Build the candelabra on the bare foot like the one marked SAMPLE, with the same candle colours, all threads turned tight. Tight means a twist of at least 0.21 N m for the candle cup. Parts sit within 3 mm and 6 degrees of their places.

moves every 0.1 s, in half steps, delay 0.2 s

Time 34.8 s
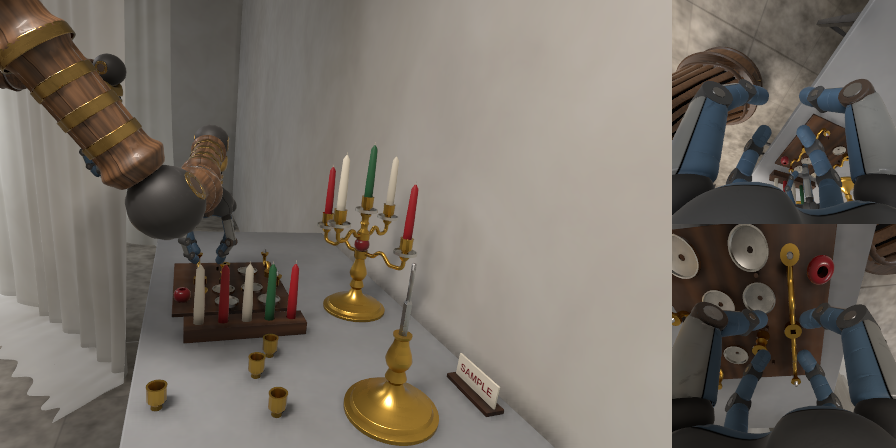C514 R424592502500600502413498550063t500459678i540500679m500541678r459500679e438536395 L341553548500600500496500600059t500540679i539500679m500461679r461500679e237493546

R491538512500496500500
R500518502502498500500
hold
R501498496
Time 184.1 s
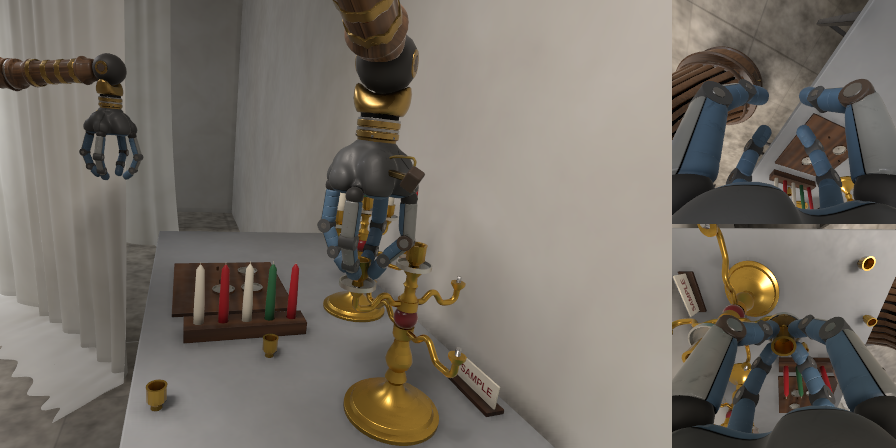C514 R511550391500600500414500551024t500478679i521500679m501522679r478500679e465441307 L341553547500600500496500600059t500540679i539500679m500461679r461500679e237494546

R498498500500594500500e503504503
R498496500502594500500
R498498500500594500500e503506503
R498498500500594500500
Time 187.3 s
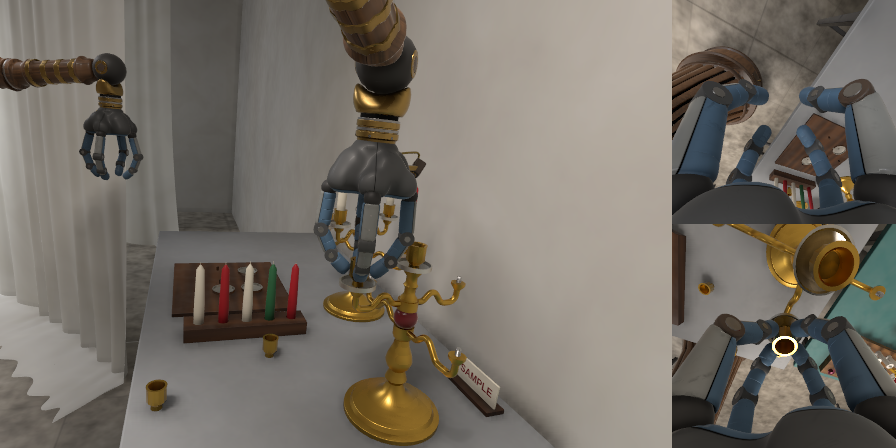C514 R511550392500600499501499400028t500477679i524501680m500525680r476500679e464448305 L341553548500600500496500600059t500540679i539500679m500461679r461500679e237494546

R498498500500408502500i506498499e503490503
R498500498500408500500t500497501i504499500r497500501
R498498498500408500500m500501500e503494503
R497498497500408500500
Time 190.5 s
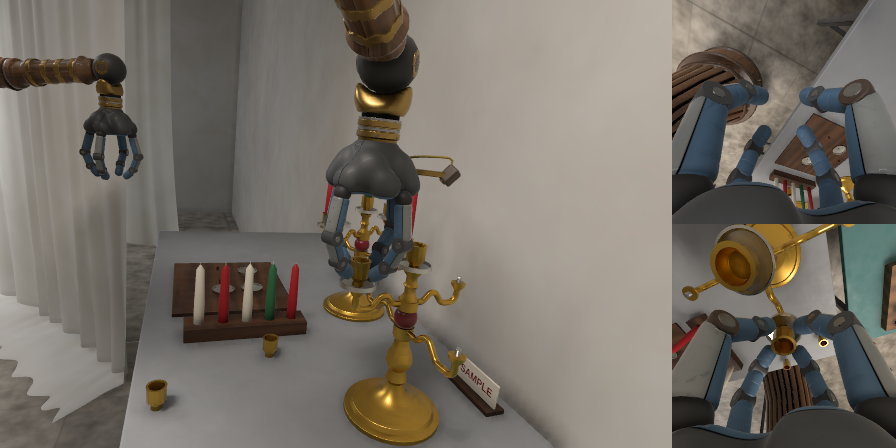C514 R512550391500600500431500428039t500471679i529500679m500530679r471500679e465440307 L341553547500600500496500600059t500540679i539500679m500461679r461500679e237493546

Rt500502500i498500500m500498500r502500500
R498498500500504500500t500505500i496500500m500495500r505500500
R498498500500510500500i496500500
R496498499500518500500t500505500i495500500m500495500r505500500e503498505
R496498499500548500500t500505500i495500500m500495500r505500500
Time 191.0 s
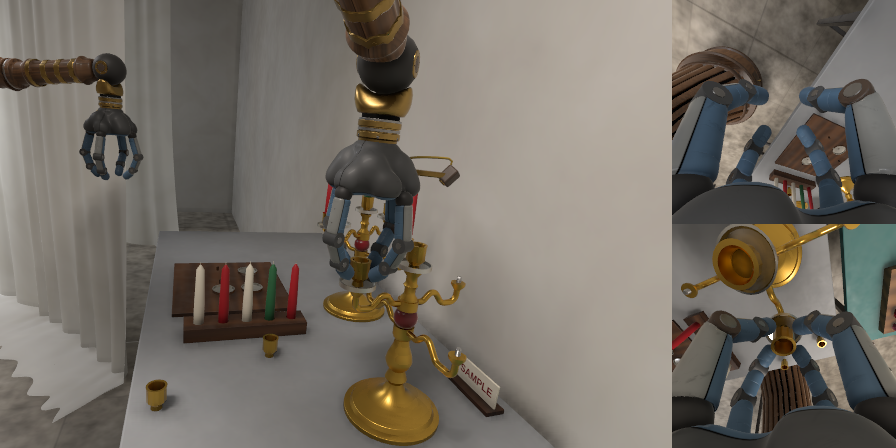C514 R512550391500600500430500428035t500473679i527500679m500528679r473500679e465440307 L341553548500600500496500600059t500540679i539500679m500461679r461500679e237493546

R498498500500578500500t500500499i495500500m500495500r501500500e503504503
R498500498500592498500t500502499i498500499m500498499r503500499
R498500498500594498500t500506497i493500496m500493496r508499496e503500505
R498498500500594500500t500510496i488501493m499488493r514499493
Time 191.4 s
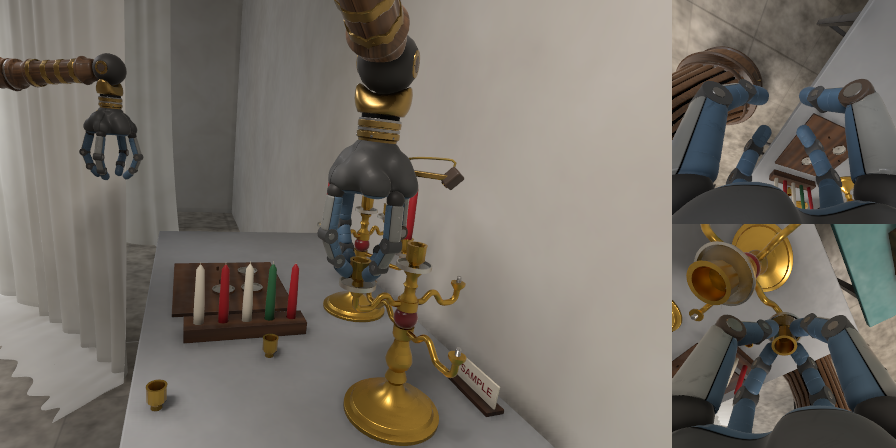C514 R512550392499600500409499458027t500477679i523500680m500524680r477500680e465440307 L341553548500600500496500600059t500540679i539500679m500461679r461500679e237493546

R498498500500594500500t500511495i486501492m499485492r516499491
R498498500500592500500t500510495r515499492e503502503
R496496501500592500500
R496496501500594500500i487500493e503504503
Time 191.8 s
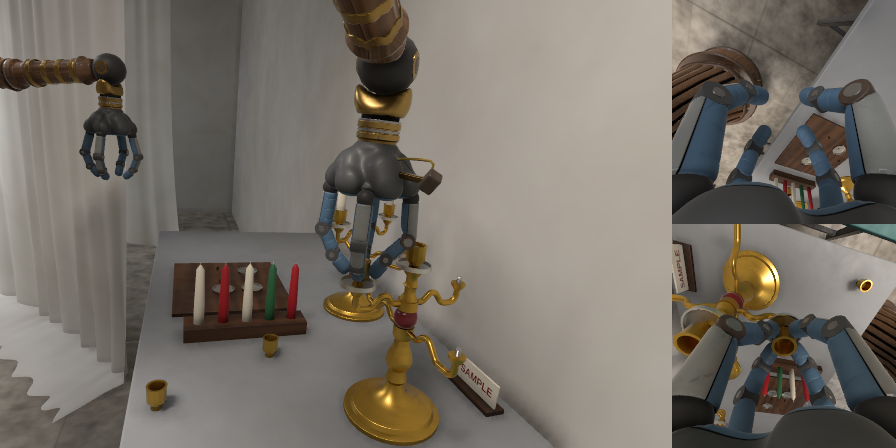C514 R512551391500600500404500529025t500479679i522500678m500523678r478501679e465441307 L341553548500600500496500600059t500540679i539500679m500461679r461500679e237494546

R496496501500594500500
R496496501500594500500e503506503
R498496500500594500500
R498496500500594500500e503504503
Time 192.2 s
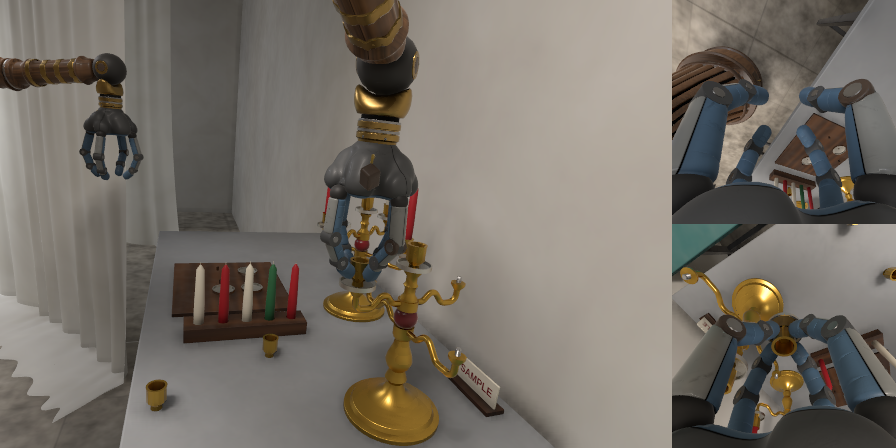C514 R512551391500600500447500585024t500478679i522500678m500522678r478501679e465442306 L341553547500600500496500600059t500540679i539500679m500461679r461500679e237494546

R496496501500594500500
R497496503500592500500e503500505
R498496502500592500500
R498496500500594500500
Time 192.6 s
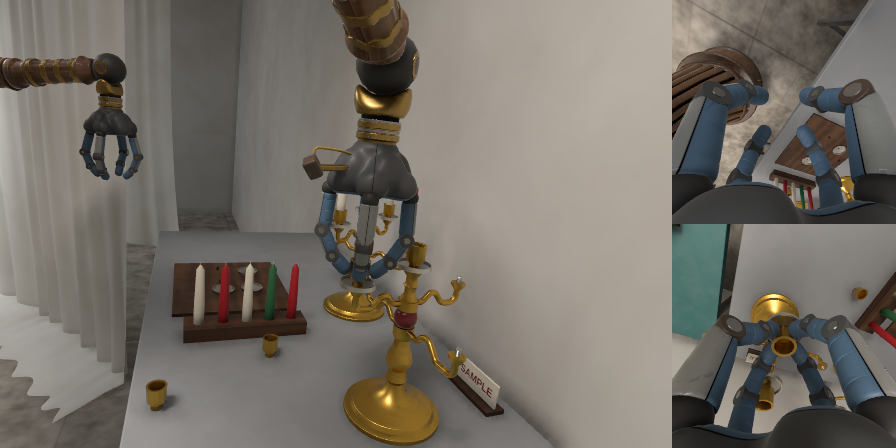C514 R511551391500600500517500599024t500478679i522500678m500522678r478501679e465443306 L341553547500600500496500600059t500540679i539500679m500461679r461500679e237493546

R498496500500594498500i487501493m498487493e503506503
R496496501500594498500
R497498503502594500500e500504500
R498496502502594500500
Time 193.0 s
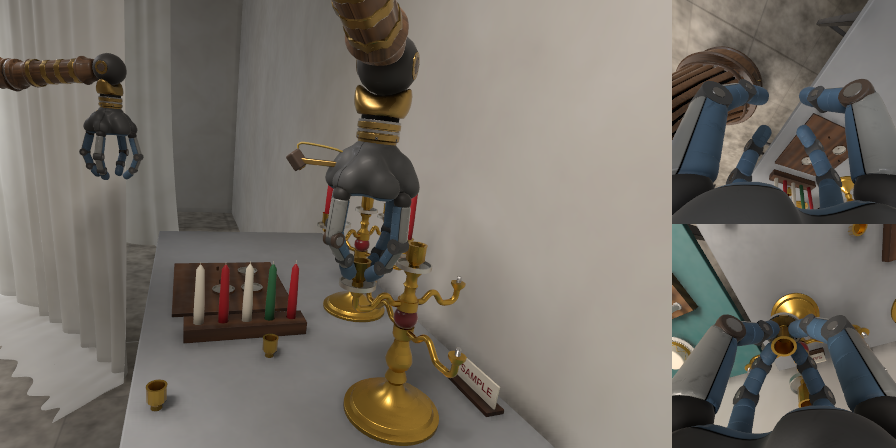C514 R512551392500600499578501563024t500478679i522500678m500522678r478500679e465444306 L341553547500600500496500600059t500540679i539500679m500461679r461500679e237494546

R498496500500592500500
R498498500500592500500e503506503
R496496501500594500500
R497496503500594498500e503508503
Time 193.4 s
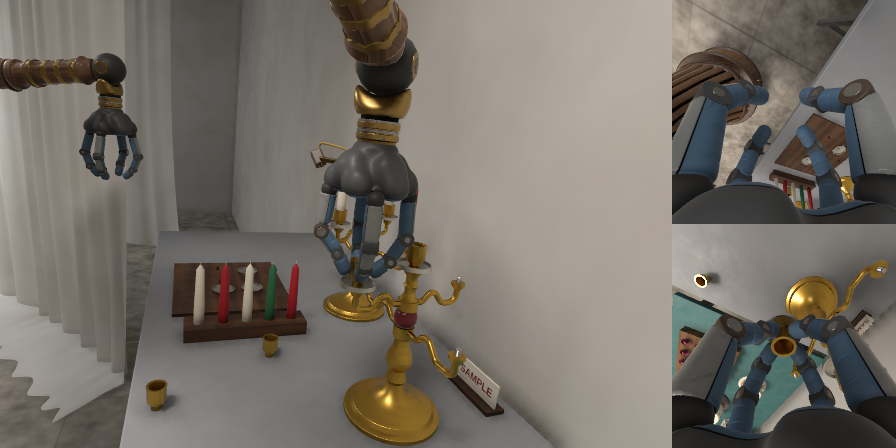C514 R511551392500600500600500495024t500478679i522500678m499522678r478500679e464445306 L341553548500600500496500600059t500540679i539500679m500461679r461500679e237494546

R497496503500594498500e503506503
R496496501502594500500
R496496501502594500500e500510500
R496496501500594500500
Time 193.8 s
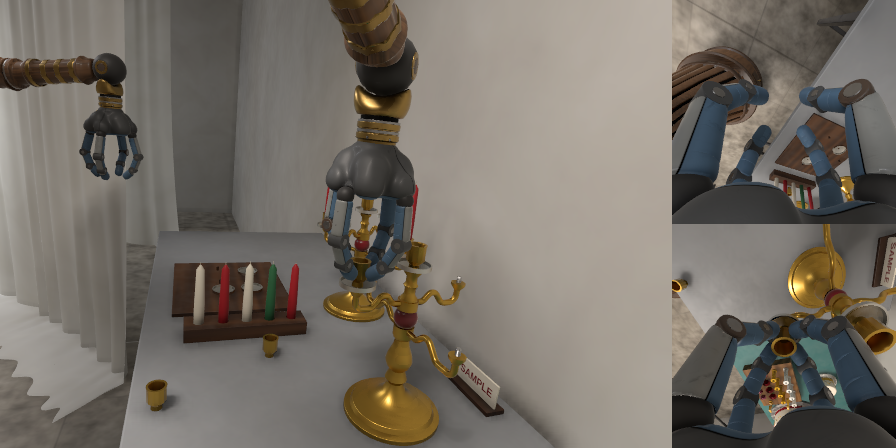C514 R512551392500600499571500430024t500479678i521501678m499523678r478501679e464446306 L341553547500600500496500600059t500540679i539500679m500461679r461500679e237493546

R497496503500592498500i488499494m499485492e503510505
R497496503500580498500
R496496501500546500500
Re503498503
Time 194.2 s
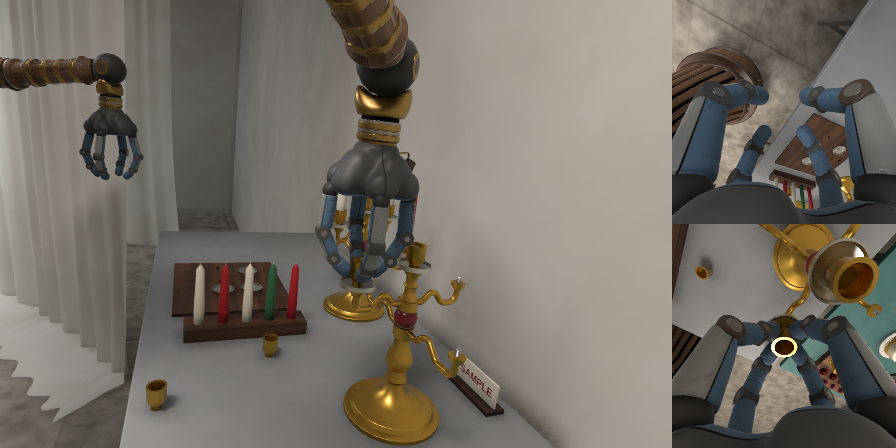C514 R512551392500600500507500400024t500479678i522501678m500523678r478501679e464449305 L341553547500600500496500600059t500540679i539500679m500461679r461500679e237493546

hold
hold
R496496501500496500500t500506497i492500496m499490495r510499495
R496496501500490500500t500501499i498500499m500498499r502500499
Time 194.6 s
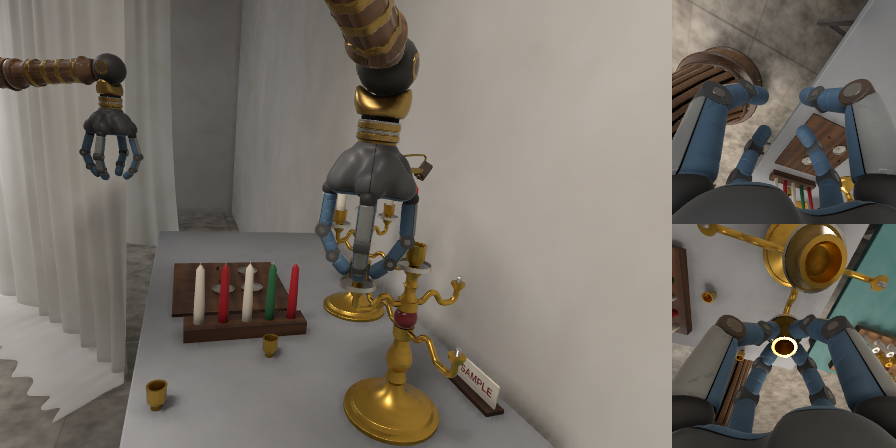C514 R512551392500600500486500401024t500479678i522501678m500523678r478501679e464449305 L341553547500600500496500600059t500540679i539500679m500461679r461500679e237494546

R496496501500482500500t500499500i501500500m500501500r499500500
R496496501500468500500t500499500i501499500m500501500r499500500
R496498501500442500500t500498500i502499500m500501500r498500500e505490505
R498498498500420500500t500497500m500502500r497500500
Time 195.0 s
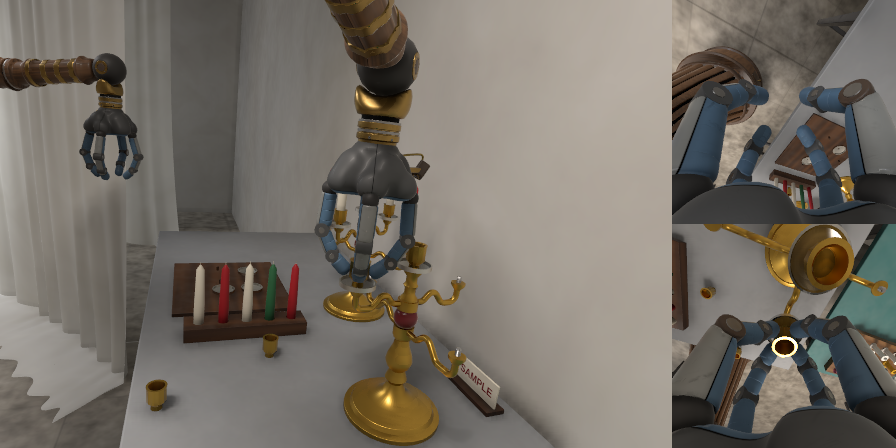C514 R512551392499600500494500400027t500478678i523501678m500524679r477501679e464449305 L341553547500600500496500600059t500540679i539500679m500461679r461500679e237494546

R498498498500410500500t500494500i505499499m501504499r495500500e505494503
R498498498502408500500i504500500m501504499
R498498498502408500500m501502500e503492505
R498500498500410500500
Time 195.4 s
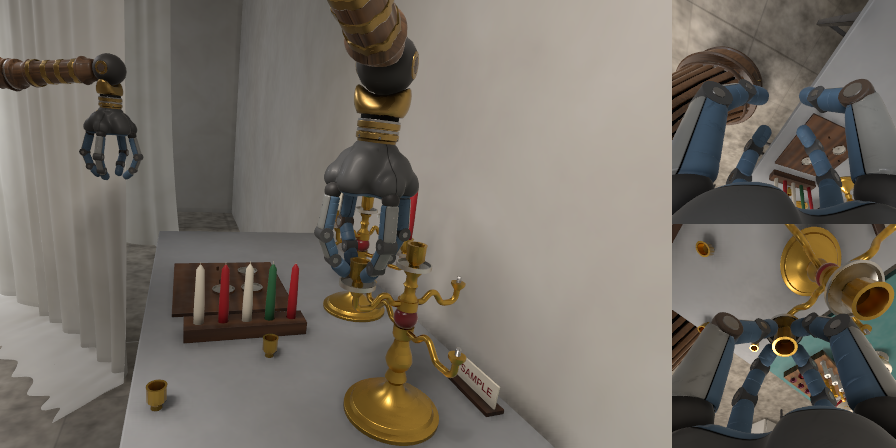C514 R511551392500600500548500412033t500474678i526500678m499527679r474501679e464447305 L341553548500600500496500600059t500540679i539500679m500461679r461500679e237494546

R498498500500408500500e506494509
R498498500500408500500
R500498498500410500500e503492503
R498498498500408500500
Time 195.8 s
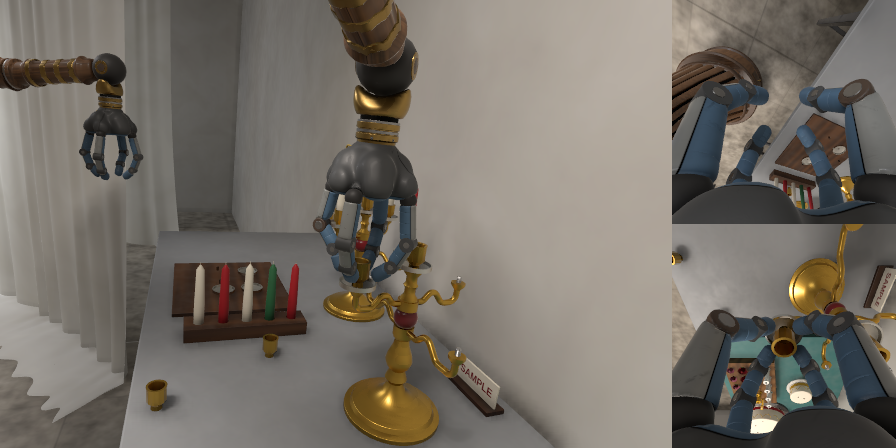C514 R511551392500600500594500465039t500471678i528500678m500529679r471501679e464446305 L341553548500600500496500600059t500540679i539500679m500461679r461500679e237494546

R498496498500408500500e503494505
R498498498500408500500
R498498498500408500500e503494503
R498498498500410500500
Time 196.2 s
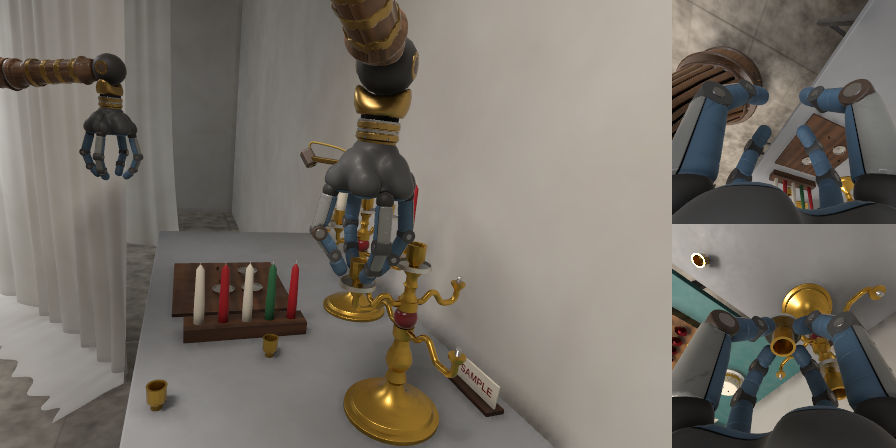C514 R511551392500600500594500534038t500471678i528500678m500529679r471501679e464444306 L341553547500600500496500600059t500540679i539500679m500461679r461500679e237494546

R498500498500410500500e506496509
R498500498500408500500
R500496500500408500500e503492505
R498498498500408500500
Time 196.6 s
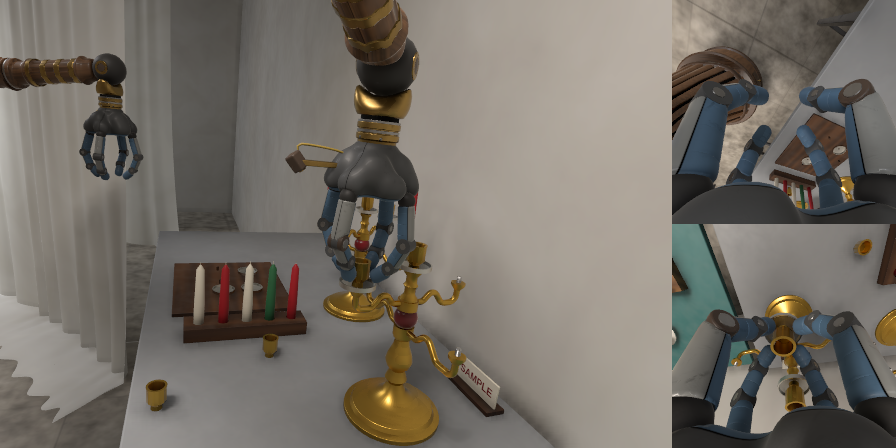C514 R511551392499600500549500587038t500471678i528500678m500529679r471501679e465443306 L341553547500600500496500600059t500540679i539500679m500461679r461500679e237493546

R498496498500408500500e503496505
R498496500502410500500
R498498500502410500500e503500503
R498498498500408498500
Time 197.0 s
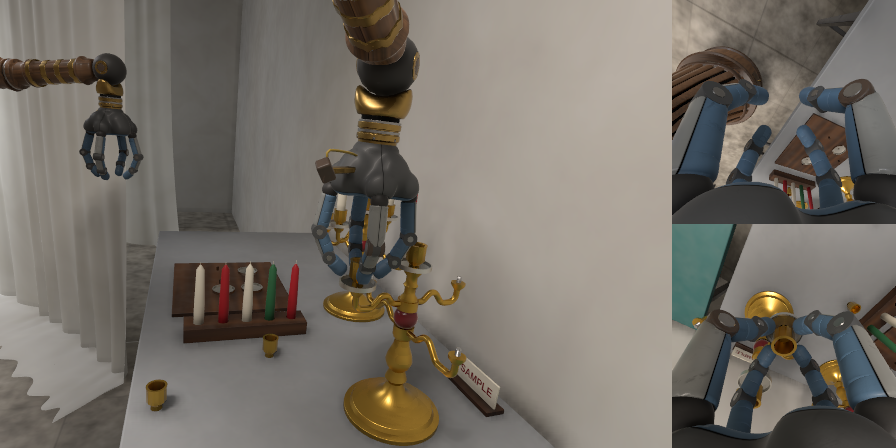C514 R512551392499600500480500598038t500471678i528500678m500529679r471501679e465442307 L341553548500600500496500600059t500540679i539500679m500461679r461500679e237494546

R498498498500408498500e503496505
R496500499500408500500
R498498498500408500500e503496505
R498498498500410500500
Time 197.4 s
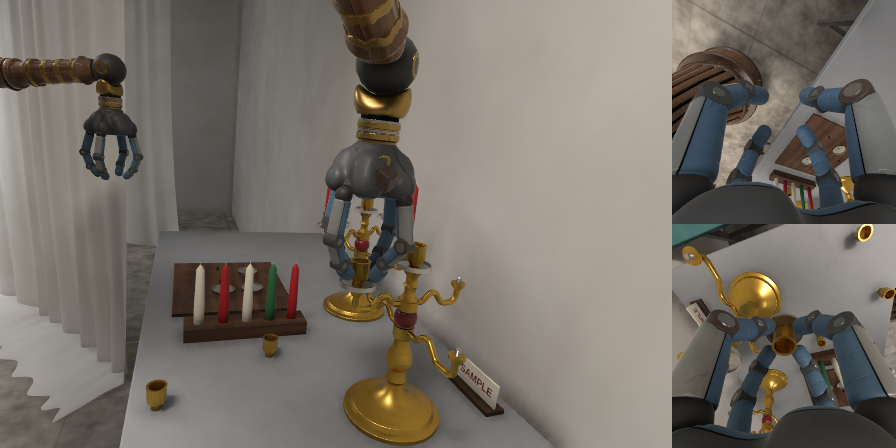C514 R512551392500600500421500561038t500471678i528500678m500529679r471501679e465441307 L341553547500600500496500600059t500540679i539500679m500461679r461500679e237494546

R498498498500410500500e503494505
R498498498500408500500
R498496500500408500500
R498498498500408500500e503500503
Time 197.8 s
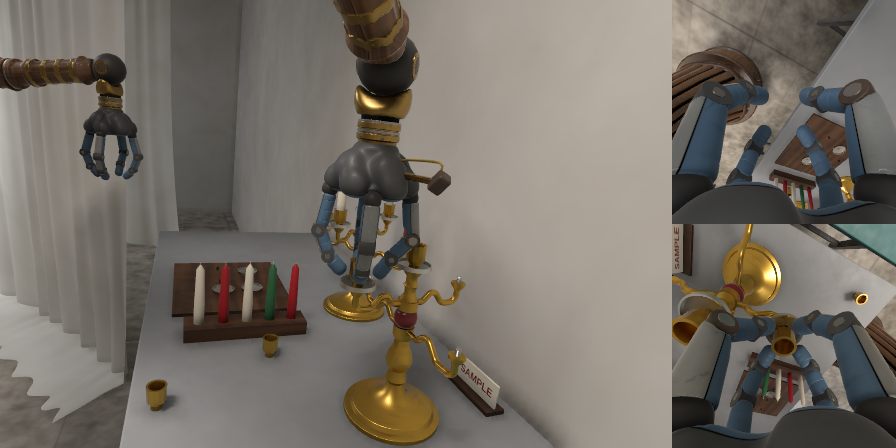C514 R512551391500600500400500495038t500471678i528500678m500529679r471501679e465440307 L341553548500600500496500600059t500540679i539500679m500461679r461500679e237494546

R498498498500420500500
R498498498502456500500
hold
R498498498500500500500
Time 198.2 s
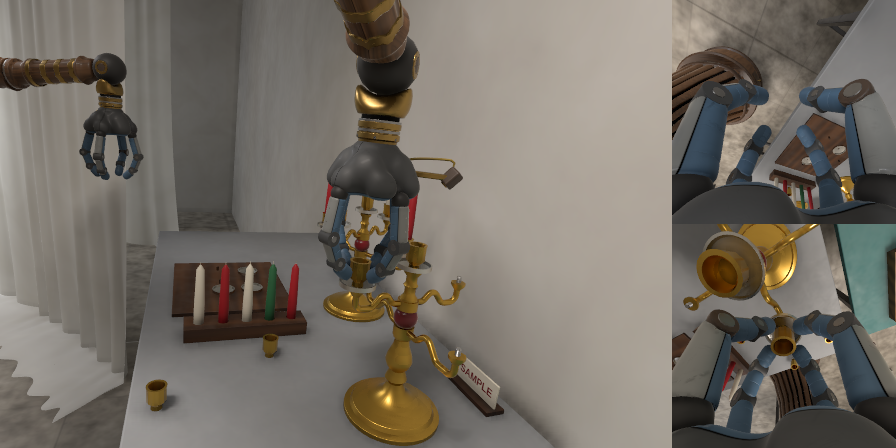C514 R512551391500600499426499433038t500471678i528500678m500529679r471501679e465440307 L341553548500600500496500600059t500540679i539500679m500461679r461500679e237493546

R498498500
Rt500503500i497500500m500496500r504499500
R498498500500502500500t500504500i496500500m500495500r505499500
R498498498500506500500t500504500m500495500r505500500
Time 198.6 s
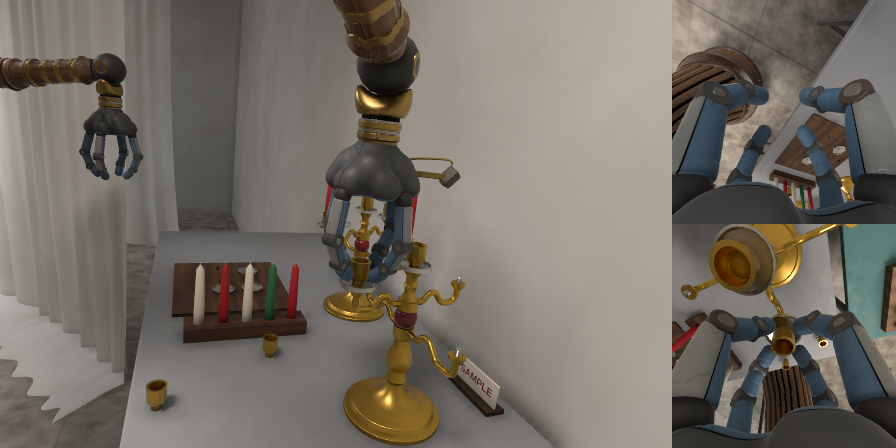C514 R512551391500600500429500429038t500471678i528500678m500529679r471501679e465441307 L341553547500600500496500600059t500540679i539500679m500461679r461500679e237493546

R498498498500510500500t500504501i496500501m500495500r506500500e503496505
R498498498500522498500t500504501i496500501m500495500r501500500e503496505
R498498500500554498500t500500499i495500500m500499500
R498498500500582500500t500499499i493500499e503504503
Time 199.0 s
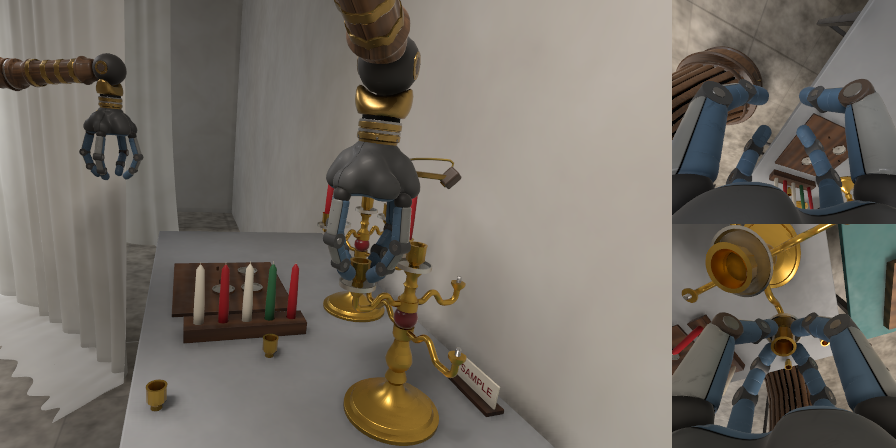C514 R512551391499600500426500432029t500476679i525500679m500524679r475500680e465440307 L341553548500600500496500600059t500540679i539500679m500461679r461500679e237494546

R498498500500592500500t500505498i495500497m499494497r507500497
R498498500500594500500t500509497i490500494m499488494r512500494e503504503
R496498501500594500500t500512495i485500491m499483491r517500491
R496498501500594500500i484500491m499482491r517499492e503504503
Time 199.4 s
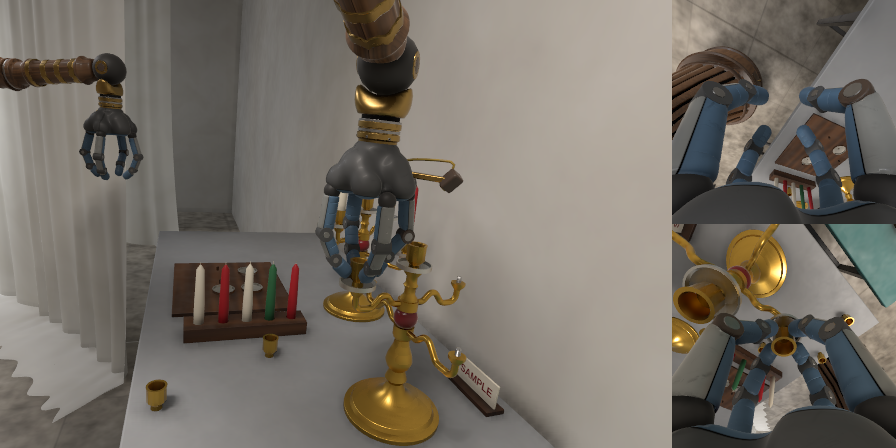C514 R512551391500600500402500481028t500477679i522500680m501524680r475500680e465441307 L341553547500600500496500600059t500540679i539500679m500461679r461500679e237494546

R496496501500594500500
R496496501500594500500i485501492e503498505
R498496500500594500500t500511495r516500492
R498496500500592500500m499484492
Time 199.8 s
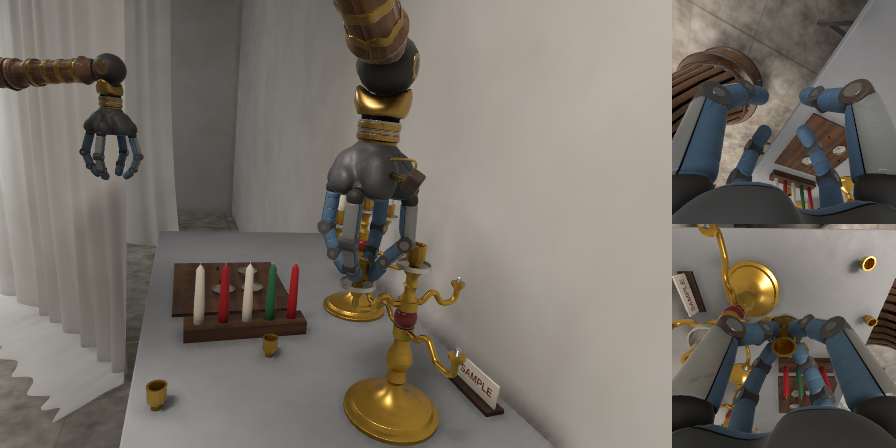C514 R512551391500600500414500551024t500479679i521499679m501522679r477500679e465442306 L341553547500600500496500600059t500540679i539500679m500461679r461500679e237493546

R498498500500592500500e503504503
R498496502500594500500
R498496502500594500500
R498496502500594500500e503506503
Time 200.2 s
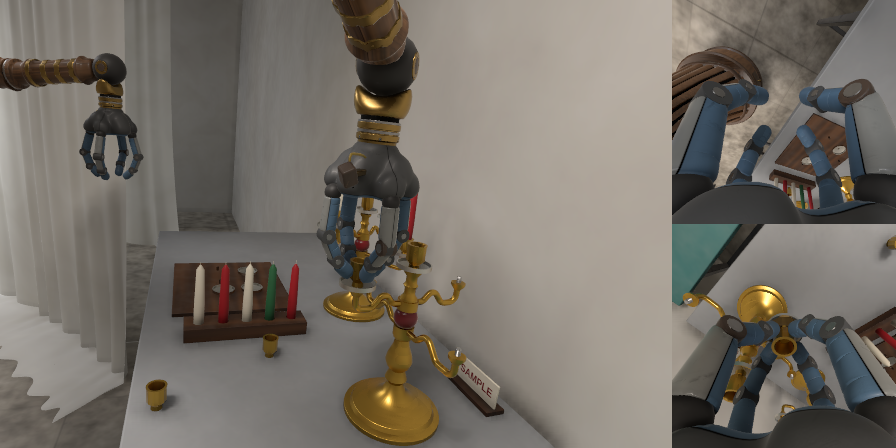C514 R512551391500600500469500595024t500479679i521499679m501523679r478501679e465442306 L341553547500600500496500600059t500540679i539500679m500461679r461500679e237494546

R498496500500594500500
R498496500500594498500e503502505
R500496500500594498500
R500496500500592500500e503504503
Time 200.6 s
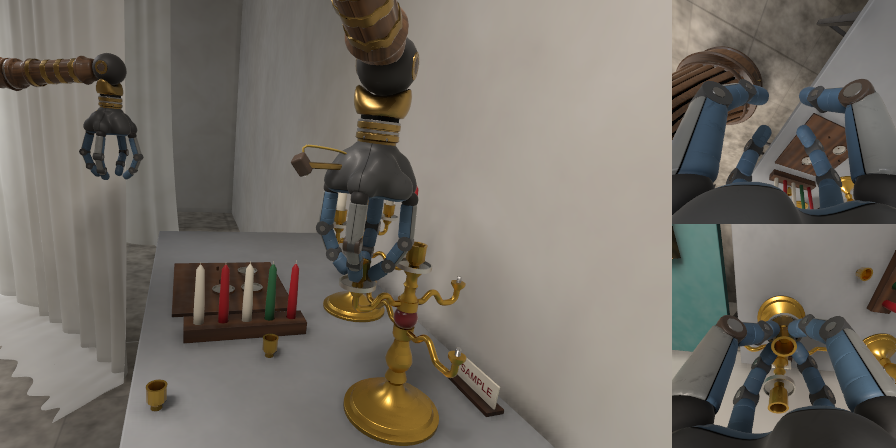C514 R511551391499600500540500592024t500479679i521499679m501522679r477500679e465443306 L341553547500600500496500600059t500540679i539500679m500461679r461500679e237493546

R500496500502592500500
R500496500502594500500e500508500
R500496500500594500500
R500496500500594498500e503506503
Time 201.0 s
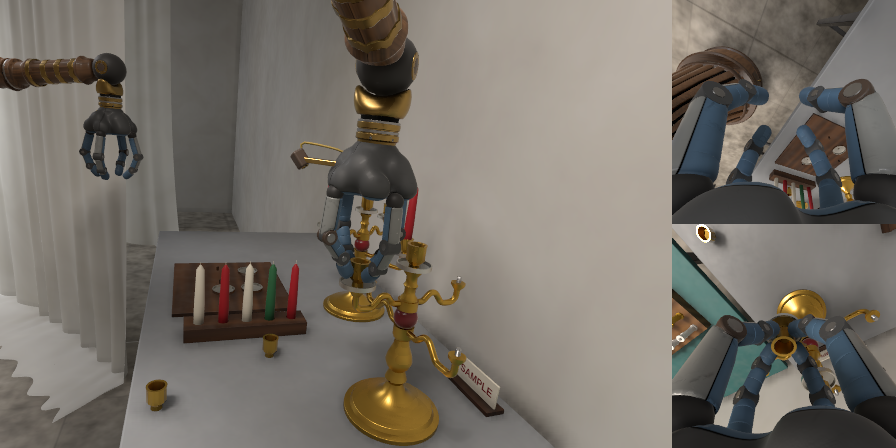C514 R511551392500600500591501542024t500479679i521499679m501522679r477500679e464444306 L341553548500600500496500600059t500540679i539500679m500461679r461500679e237494546

R498496500500594498500t500512494i485502493
R498496500500594500500e500508500
R500496500500594500500
R498496500500594498500e500508498
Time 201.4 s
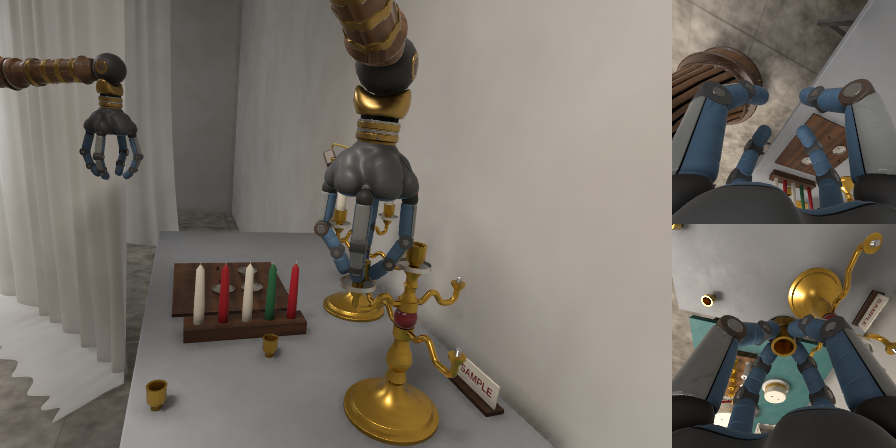C514 R511551392500600500596500471024t500479679i521499679m501523679r477500679e464445306 L341553548500600500496500600059t500540679i539500679m500461679r461500679e237493546

R498496498500594498500e500502500
R498496498500592500500
R498496498500592500500e502506502
R498496498500594498500
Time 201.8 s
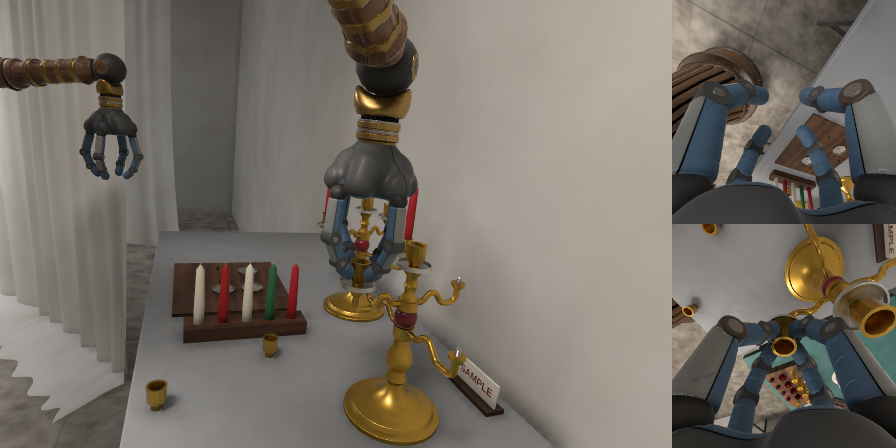C514 R512551392500600500552500415024t500479679i521500679m501523679r477501679e464447305 L341553548500600500496500600059t500540679i539500679m500461679r461500679e237493546

R496496499500576498500
R496496499500538500500
hold
hold
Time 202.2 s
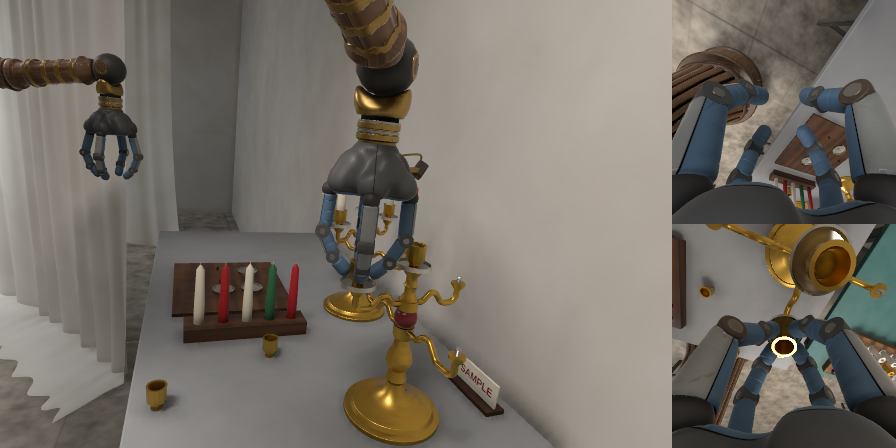C514 R512551392500600500488500401024t500479679i521500679m501523679r477501679e463449304 L341553548500600500496500600059t500540679i539500679m500461679r461500679e237494546

R496496499500496500500t501509495i488501494m500487494r513500494
R496496499500490500500t500504498i496500498m500495498r505500498
R496496499500482500500t500499500i501500500m500501500r499500500e506494509
R496496499500468500500t500499500i501500500r499500500
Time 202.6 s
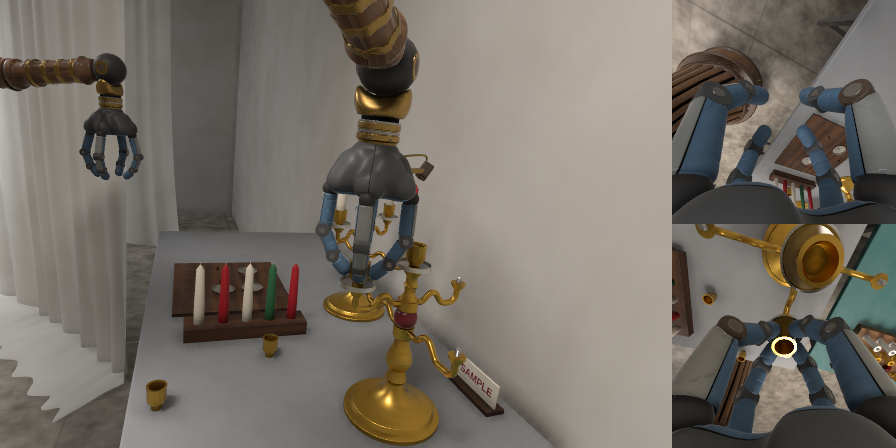C514 R512551392500600500485500401024t500479679i521500679m501523679r477501679e463449304 L341553548500600500496500600059t500540679i539500679m500461679r461500679e237494546

R498498498500442500500t500498500i501500500m500502500r498501500e506492507
R498498498500420500500t500498499i502500499m500502499r498500499
R498498500500410500500t500496499i505500499m500505499r495500499e505496505
R498498500500408500500t500494500i507499499r495500500e506492509
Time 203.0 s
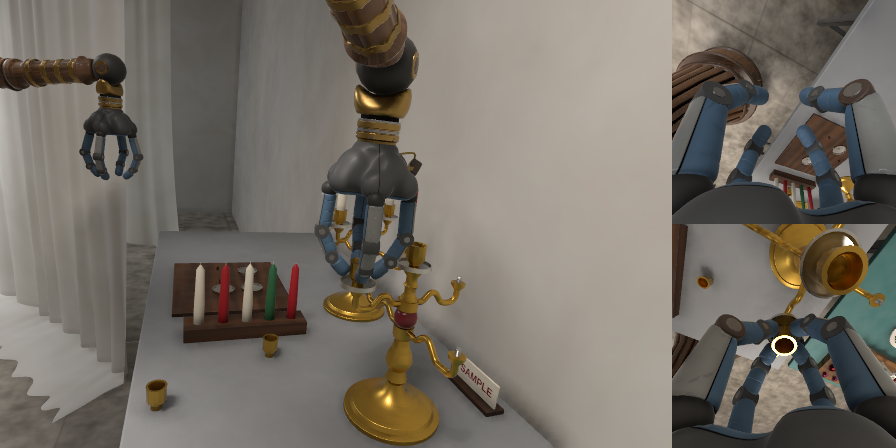C514 R512551392500600500512500401029t500477679i524500680m501525680r476500680e464448305 L341553547500600500496500600059t500540679i539500679m500461679r461500679e237494546

R498498498500408500500t500496500i505500500m499503500
R498498498500410500500i502500500e503494503
R498498498500410500500
R498498498500408500500e503494505
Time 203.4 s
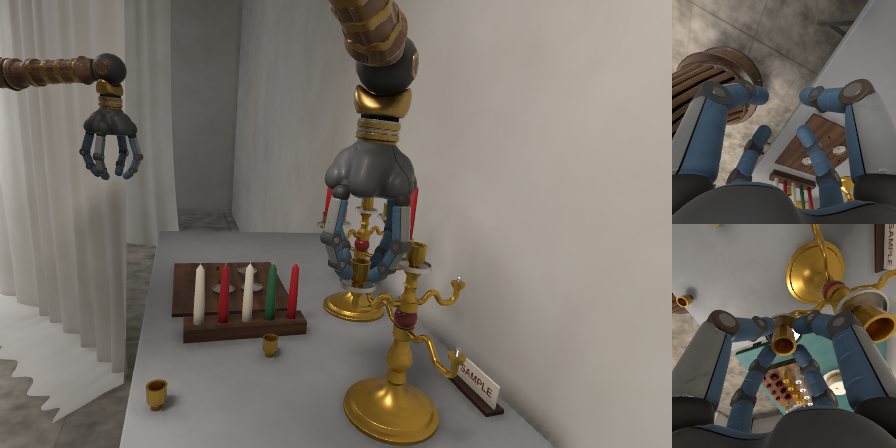C514 R512551392500600500574500432039t500471679i530500679m501529679r471500679e464446305 L341553548500600500496500600059t500540679i539500679m500461679r461500679e237493546

R498500498500408500500
R498496500500410500500e503494503
R500496500500410500500
R498500498500408500500e506494509
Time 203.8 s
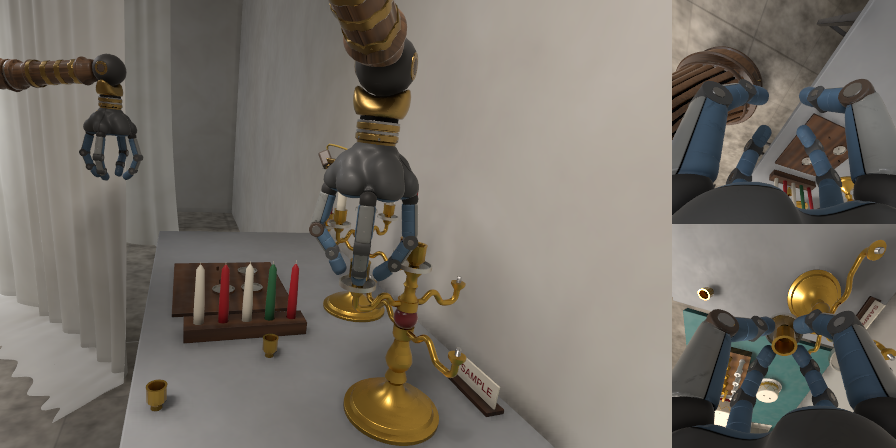C514 R511551391500600500600500497039t500471679i530500679m500529679r470500679e464445305 L341553548500600500496500600059t500540679i539500679m500461679r461500679e237494546

R496500499500408502500
R498496498500410500500e503496505
R498498498500410500500
R498498498500408500500e503492505
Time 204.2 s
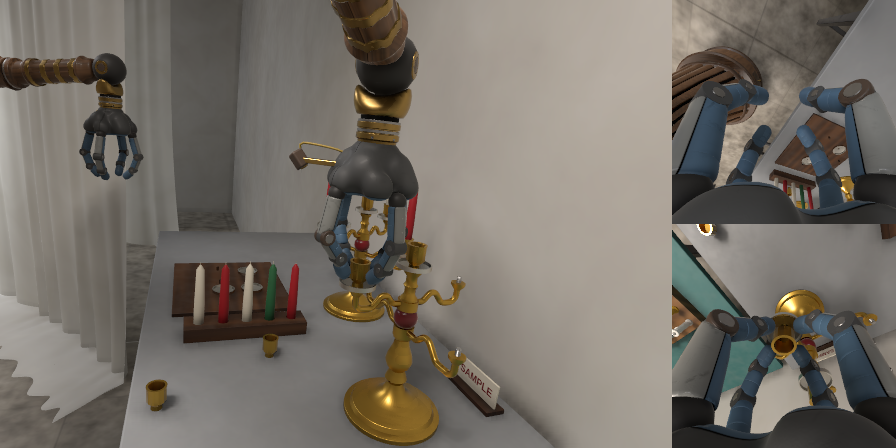C514 R512551392500600500578500562039t500471679i530500679m500529679r470500679e464443306 L341553548500600500496500600059t500540679i539500679m500461679r461500679e237493546

R500498498500420500500
R498498498500456500500
hold
hold
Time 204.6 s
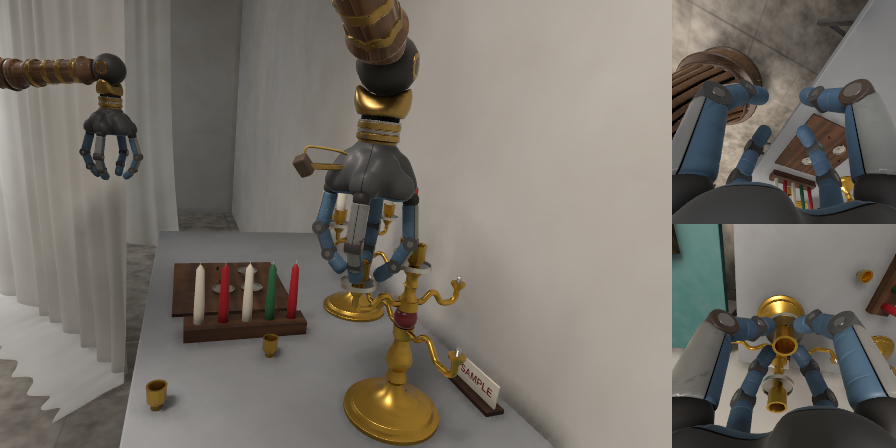C514 R512551391500600500522500597039t500471679i530500679m500529679r470500679e465442306 L341553548500600500496500600059t500540679i539500679m500461679r461500679e237494546

R498498500i499500500m500499500r502500500
R498498500500506500500t500504500i495500500m500495500r506500500
R498498500500510500500i495500500
R498498500500518500500t500504500i494500500m500495500r506500499
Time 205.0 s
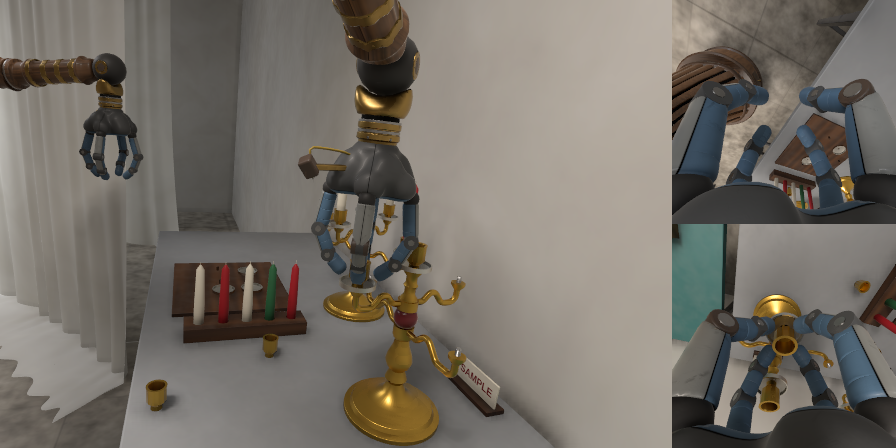C514 R512551391500600500517500599039t500471679i530500679m500529679r471500679e465442306 L341553548500600500496500600059t500540679i539500679m500461679r461500679e237494546

R498498498500546498500t500504501i494500500m500495500r506500500
R498498498500578498500t500504501i494500500m500495500r506500500e503500505
R496498499500592500500t500501500i497500499m500498499r502499499
R498498500500592500500t500504497i492501495m499493496r507499495
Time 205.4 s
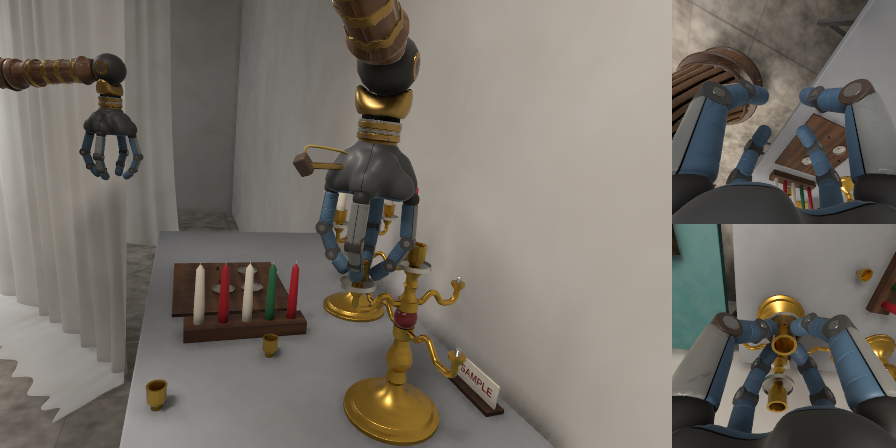C514 R512551392500600500536500593029t500476679i525500680m500524679r477501679e464443306 L341553548500600500496500600059t500540679i539500679m500461679r461500679e237494546

R498500500500592500500t500508495i487501492m499487493r513499492e503506503
R498498498500594500500t500510494i485501491m499485492r516499491
R496496499500594500500i486501493e503504503
R496496501500594500500
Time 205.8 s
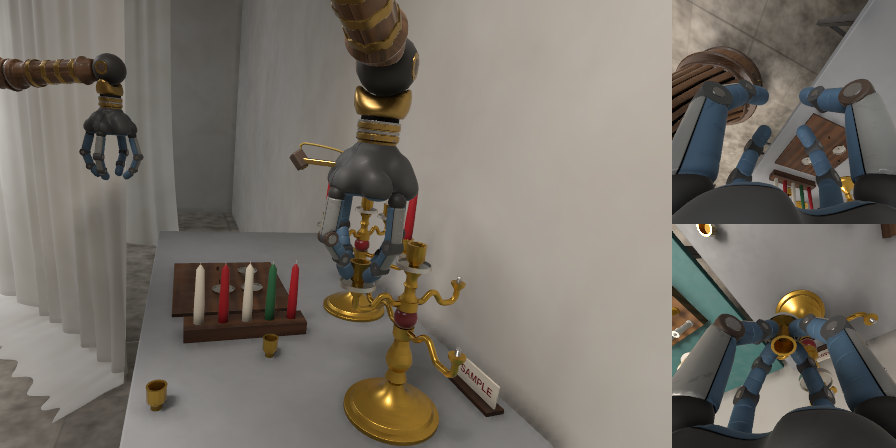C514 R512551392500600500588500547025t500477679i522499679m500522679r478500679e464444306 L341553548500600500496500600059t500540679i539500679m500461679r461500679e237494546

R496496501500592500500e503504503
R496496501500592498500t500508496
R496496501500594498500e500506500
R496496501502594500500
